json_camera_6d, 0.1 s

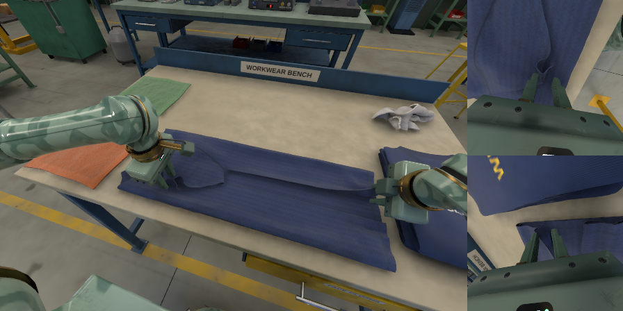R 353 95 460, 14 25 96, -26 94 -21, 26. L -173 61 487, 2 59 81, -29 78 -56, 29. Base. Head 19 49. Camera 1269, 0 -66 -75
{"right": {"position": [0.353, 0.095, 0.460], "rotation": [0.956, 0.219, -0.195, -0.259, 0.943, -0.211], "gripper": 0.026}, "left": {"position": [-0.173, 0.061, 0.487], "rotation": [0.955, 0.229, -0.187, -0.295, 0.776, -0.558], "gripper": 0.029}, "base": [0.000, 0.000, 0.000], "head": [0.328, 0.849]}

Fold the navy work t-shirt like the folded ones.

{"right": {"position": [0.347, 0.106, 0.447], "rotation": [0.956, 0.222, -0.192, -0.271, 0.919, -0.286], "gripper": 0.030}, "left": {"position": [-0.178, 0.070, 0.477], "rotation": [0.955, 0.231, -0.185, -0.296, 0.728, -0.618], "gripper": 0.029}, "base": [0.000, 0.000, 0.000], "head": [0.329, 0.849]}
